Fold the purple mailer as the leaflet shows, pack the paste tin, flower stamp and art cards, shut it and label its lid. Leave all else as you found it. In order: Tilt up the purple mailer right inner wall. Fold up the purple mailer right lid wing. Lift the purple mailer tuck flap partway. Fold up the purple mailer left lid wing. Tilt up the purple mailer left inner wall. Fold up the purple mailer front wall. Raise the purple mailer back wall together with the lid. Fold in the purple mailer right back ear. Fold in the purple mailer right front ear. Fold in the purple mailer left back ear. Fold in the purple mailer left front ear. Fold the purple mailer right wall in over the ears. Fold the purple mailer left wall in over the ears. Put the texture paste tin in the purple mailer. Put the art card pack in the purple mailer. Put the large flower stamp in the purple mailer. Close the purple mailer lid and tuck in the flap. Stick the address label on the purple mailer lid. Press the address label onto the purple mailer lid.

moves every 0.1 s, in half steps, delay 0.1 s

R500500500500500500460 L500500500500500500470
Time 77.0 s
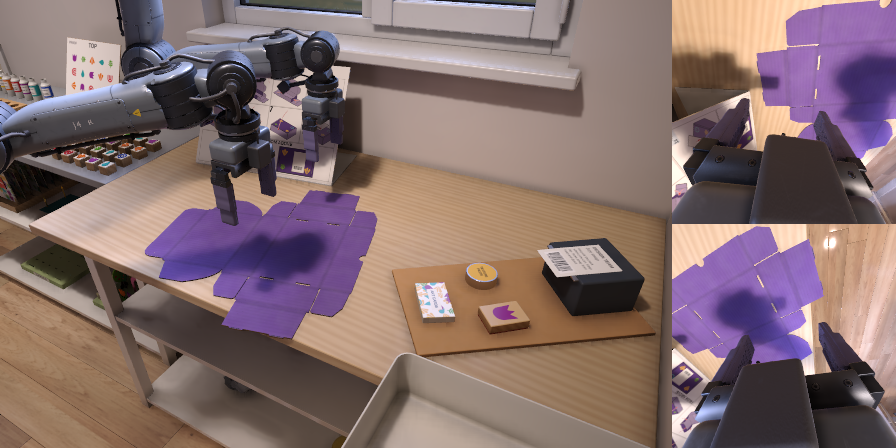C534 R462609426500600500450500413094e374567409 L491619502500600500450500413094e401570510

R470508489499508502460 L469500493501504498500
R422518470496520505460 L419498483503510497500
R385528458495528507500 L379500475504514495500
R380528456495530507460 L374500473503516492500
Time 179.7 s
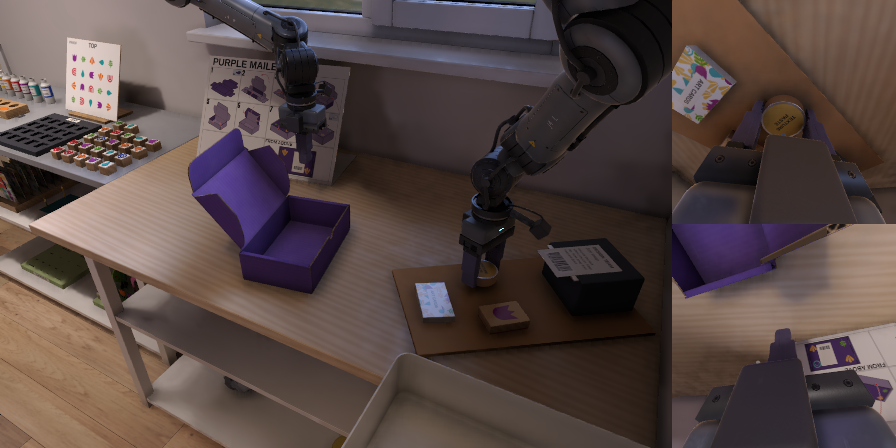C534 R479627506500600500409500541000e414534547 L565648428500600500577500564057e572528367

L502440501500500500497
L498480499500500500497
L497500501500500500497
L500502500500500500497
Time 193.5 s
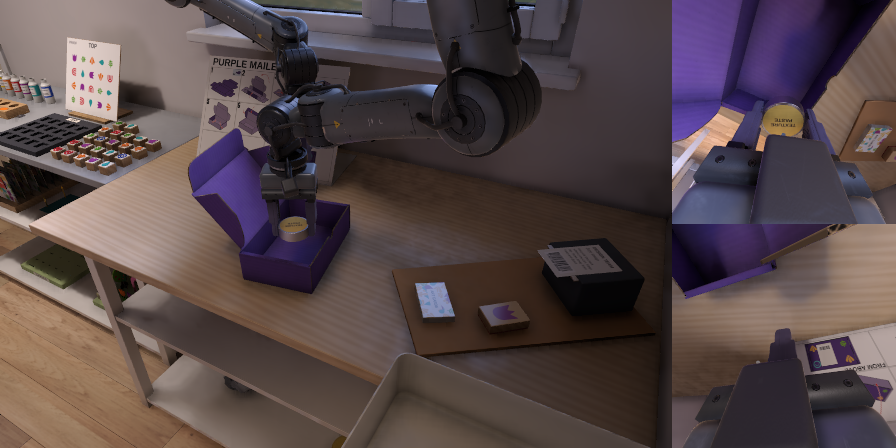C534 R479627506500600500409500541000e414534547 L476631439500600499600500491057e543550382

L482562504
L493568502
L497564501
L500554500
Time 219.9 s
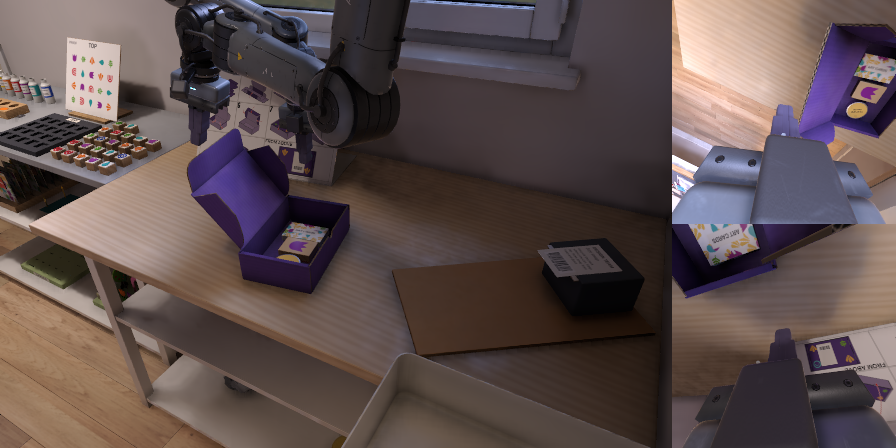C534 R479627506500600500409500541000e414534547 L431597468477597508591524467000e505555399

L498514499
hold
L500502500
hold
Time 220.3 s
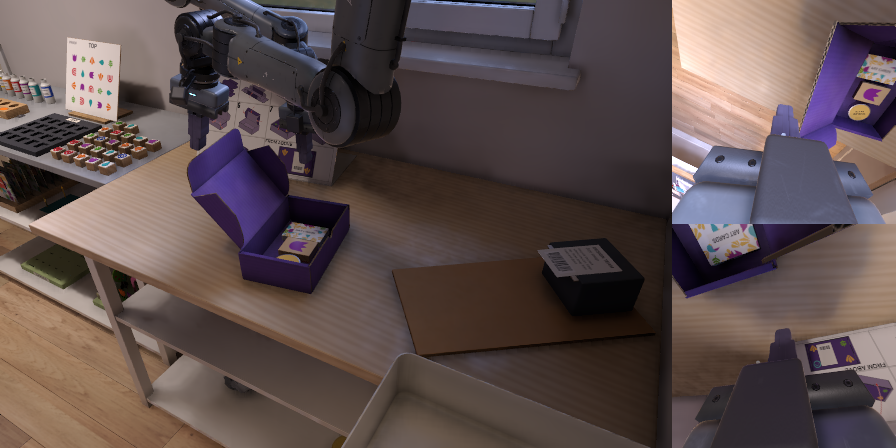C534 R479627506500600500409500541000e414534547 L431599468477597508591524467000e506555399

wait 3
L515508495
L532510488
L556492480
L573472473e513496435
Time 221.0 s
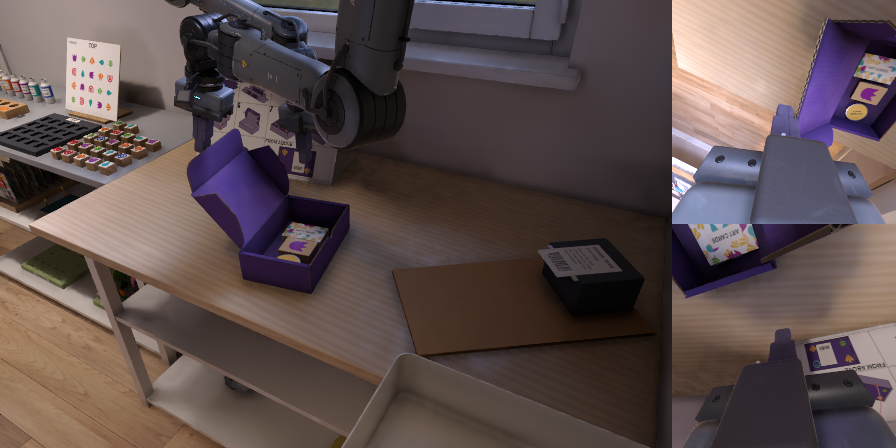C534 R479627506500600500409500541000e414534547 L436600466477597508591525467000e509555393

L586470469e507490422
L590478469
L591492467499500497500
R492504499 L590504469498500495500
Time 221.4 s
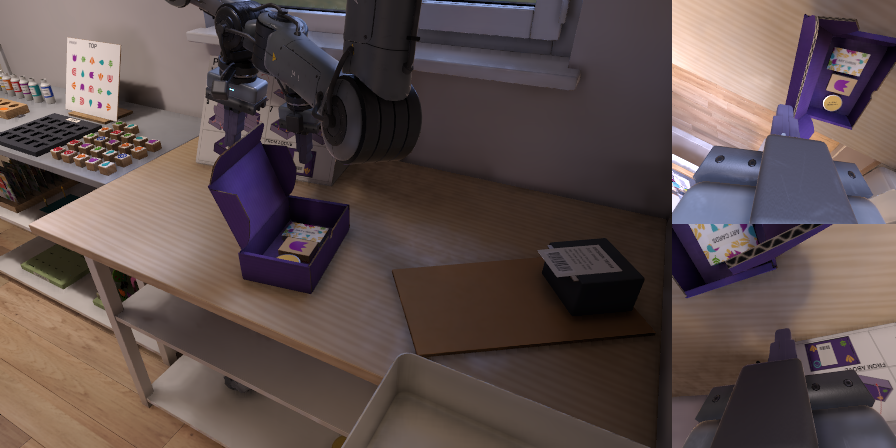C534 R479627506500600500409500541000e414534547 L452594460477597508591525467000e510553380

R455520496500498500500 L590514469498500495500
R417536487500496500500 L586526469498500493500
R414540456500494500500 L581538470497500490500
R436536419500494500500 L580548472496500488500
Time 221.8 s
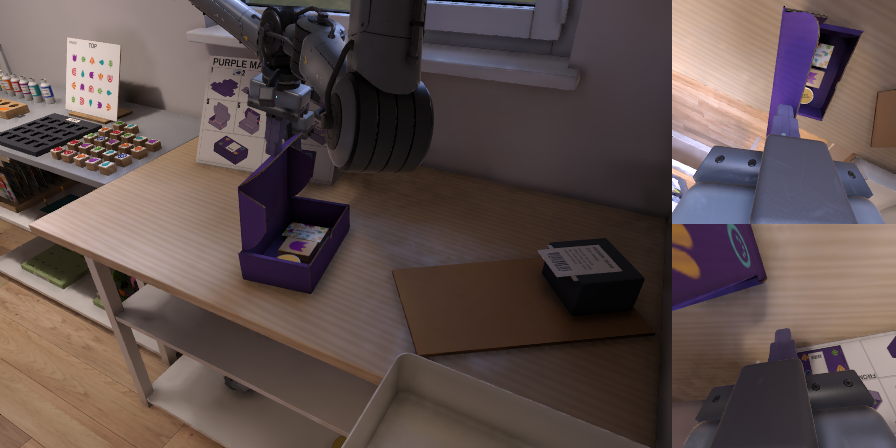C534 R470631505500600500408500540000e411529550 L471597453480598507592521467000e512548365

R457532395500494500500e502532460 L573560473495500485500
R467530390501494498500e513542452 L566568477493500483500
R469528391501494498500 L556568482494500481500
R474524401500494500500 L546560485494500481500
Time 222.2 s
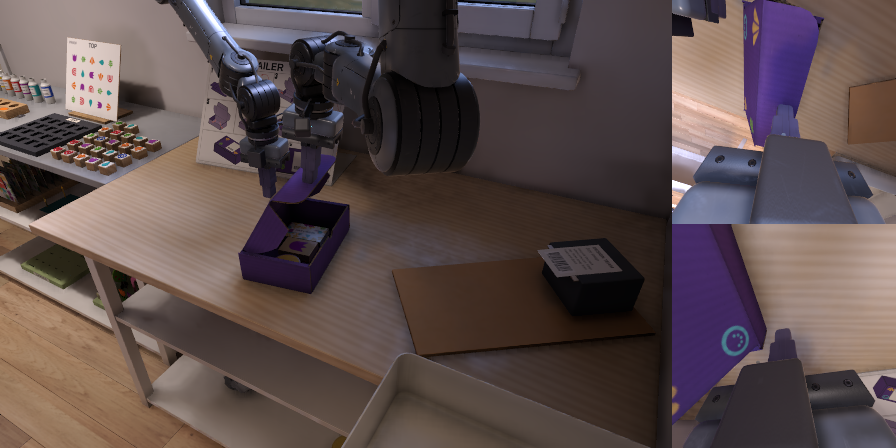C534 R459639484500600500407500536000e411534543 L487610448491599503594510467000e523547362

R486516440 L529538489494500487500
R494506476 L510516495
hold
hold
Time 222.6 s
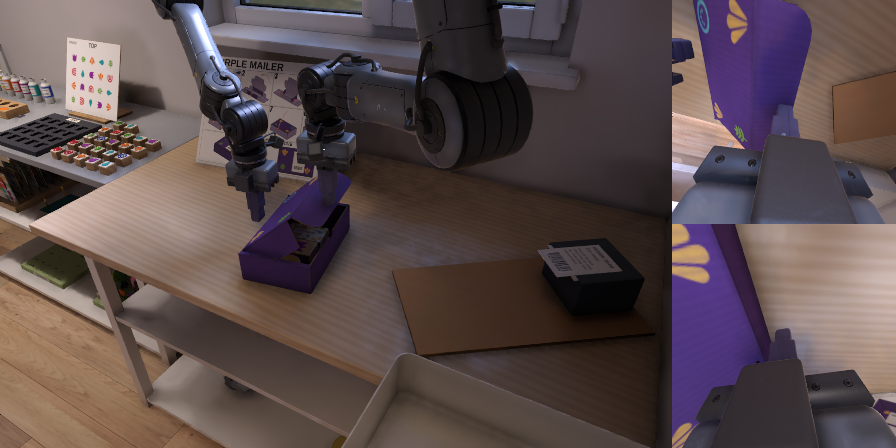C534 R455643470500600500406500534000e415541535 L494619445500600500594500466000e534547367

hold
hold
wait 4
R499498502
hold
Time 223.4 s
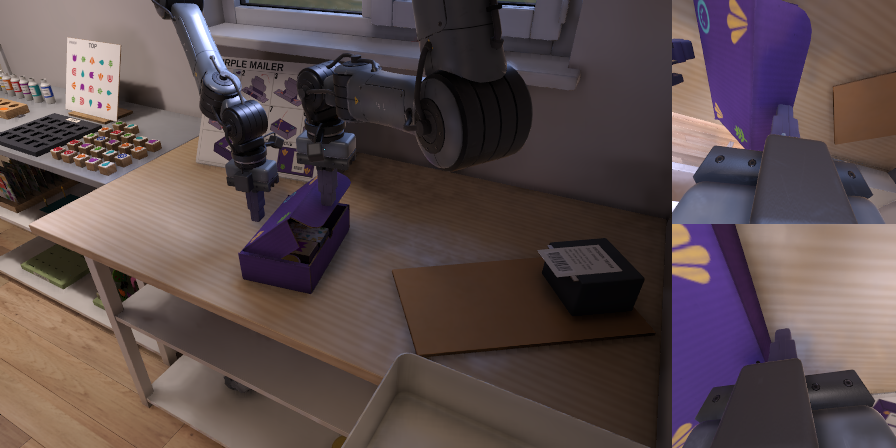C534 R455642470500600500406500534000e415541535 L494618445500600500594500466000e534547367

R500500500
hold
R500502494 L500502500
R502506467 L508514496503500510500
R505510438 L513528492507500517500
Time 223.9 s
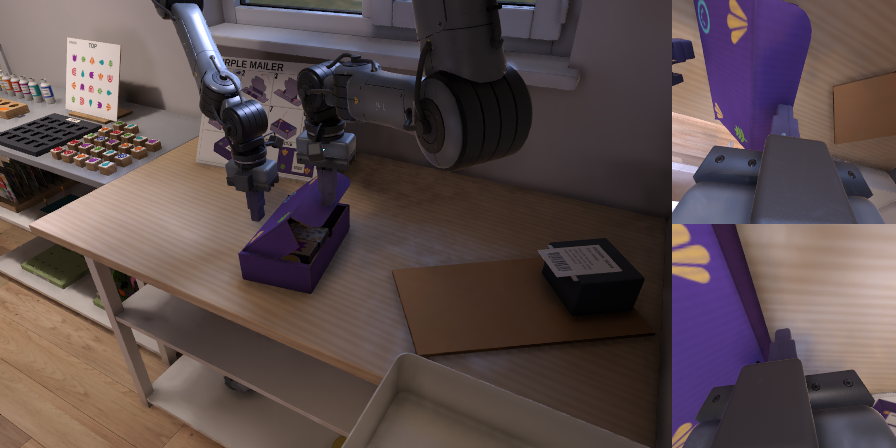C534 R455643470500600500406500534000e415541535 L494619445500600500594500466000e534547367

R510508442 L512534490508500520500e466490464
R511506470 L503534497507500522500e465494479
R507502492 L494532504509500522500e467498490
L487528506509500522500e475502497
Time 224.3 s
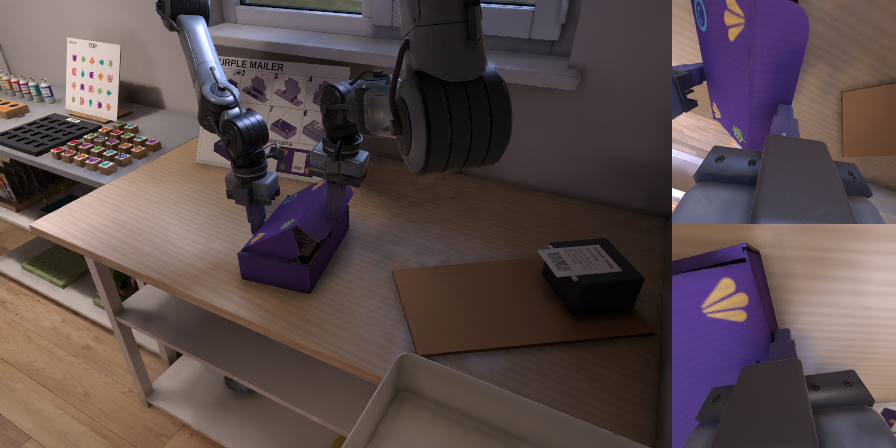C534 R457644459500600500406500534000e420546528 L496626444483598506593518467000e525545359

L483522507507500522500e483504505
R503500499 L478514507506500519500e498504510
L478510507504500512500e509504510
L481510506e511506510
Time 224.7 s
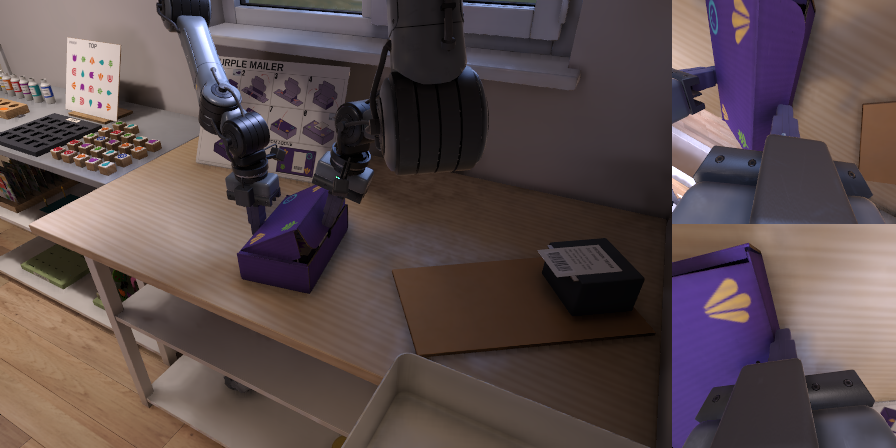C534 R457644459499600500406499534000e420546528 L493630445470595511589532468000e524546360

L488518504e509504510
L497526501
L505530498
L510530497
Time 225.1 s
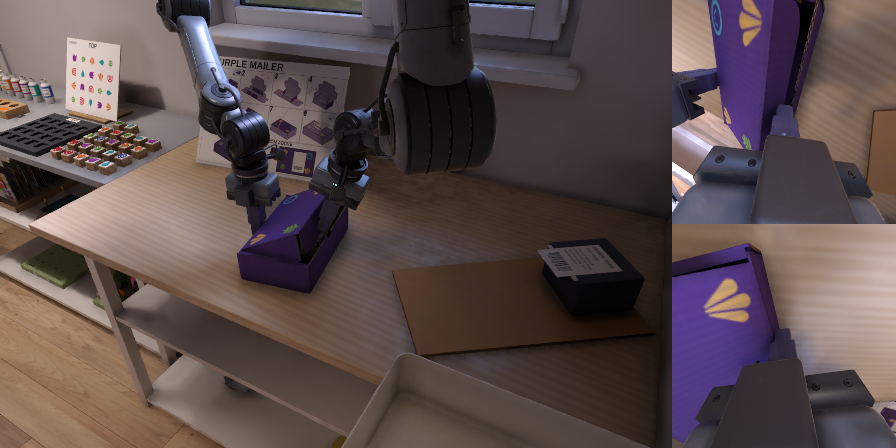C534 R457644459499600500406499534000e420546528 L492634446468594511589534469000e526547362

L507522498
L503512499
hold
hold
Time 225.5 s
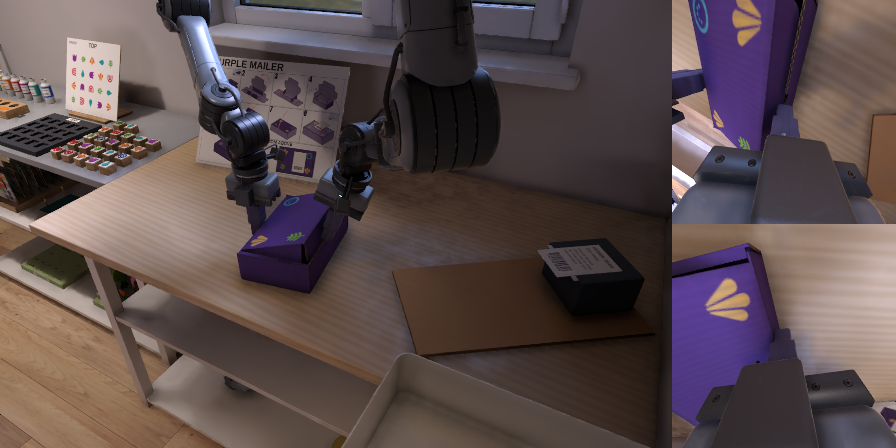C534 R457644459499600500406499534000e420546528 L493638445468594511589534469000e527547363

hold
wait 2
R483494505496498488500
R467482514493498478500e486480539
R472450518495500485500e485476541
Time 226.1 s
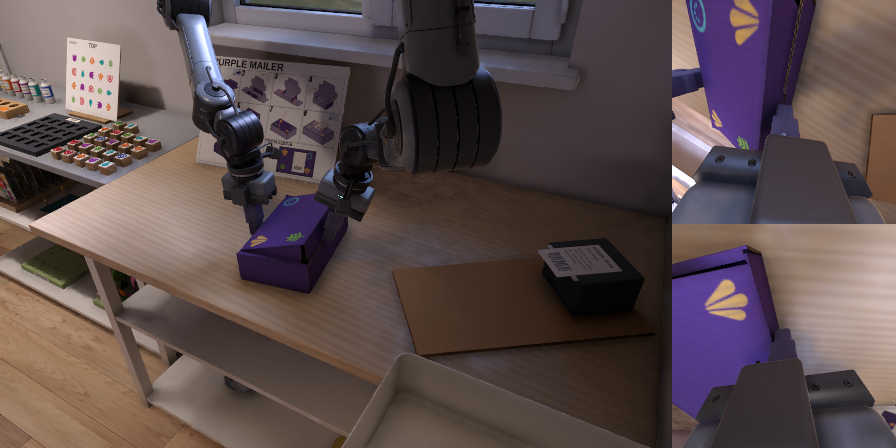C534 R453643460507600498406508533000e418544532 L493638445468594511589534469000e527547363

R497420508496500492500e498484535
R539424493496500488500e516496521
R569446485494500481500e528508506
R591470478494500481500e532516493
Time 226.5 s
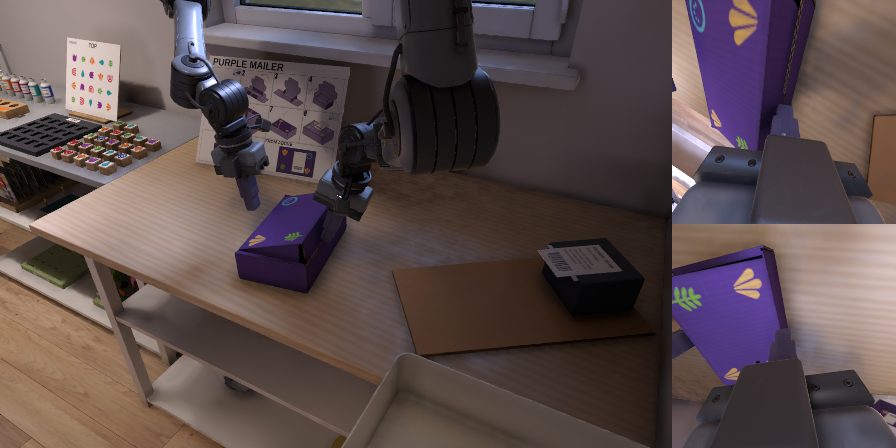C534 R460628460517598494407519532000e421542537 L493638445468594511589534469000e527547363

R595490477495500485500
R592508482497500490500
R580520491498500493500
R550522492
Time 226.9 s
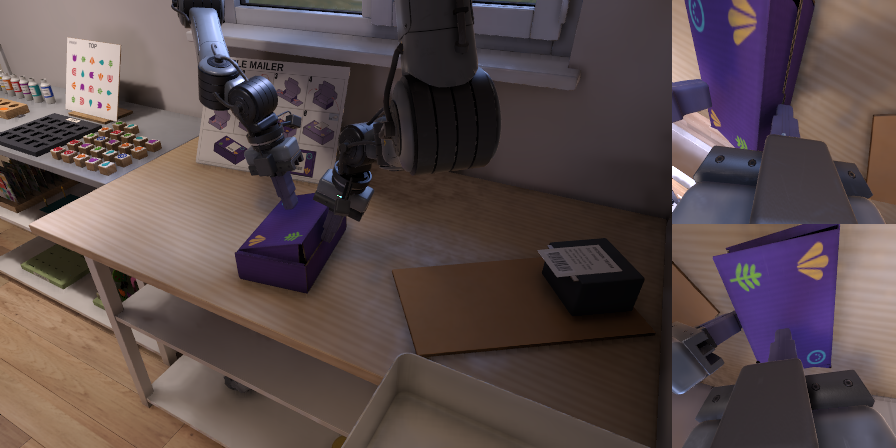C534 R480628456526596491409527531000e427546534 L493638445468594511589534469000e527547363

R518522496499500502500 L500500500
R505524498503500510500 L510500495
R507524498507500517500 L525498490501498498500
R507528498509500522500 L529484468499490491500
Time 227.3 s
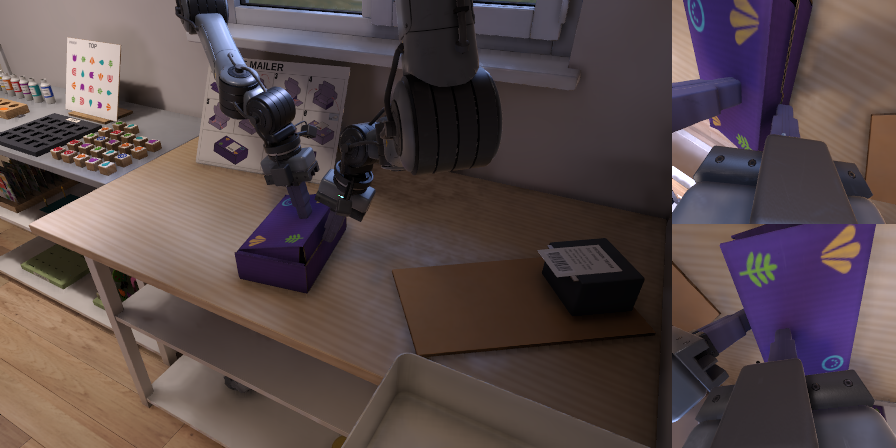C534 R483633455519598493407520532000e429548530 L495638444469594511589533469000e528546362

R504526499508500524500 L524470447498482482500
R502524501508500524500 L522462438497478478500
R500522500508500520500 L519462441498476476500
R500518500504500512500 L503462444498468476500
